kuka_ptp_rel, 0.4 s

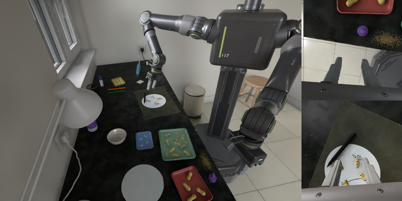R joints -54 93 135 33 -58 167, 208 -495 80, 12 -27 -95, -93 30 -20, 40. L joints 51 -9 61 0 -106 148, 638 54 103, 6 -3 -100, -76 -64 -2, 39. Torso joints 691. Camera 1056 -58 632, -73 -38 -57, -43 90 -5

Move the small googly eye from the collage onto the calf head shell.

END
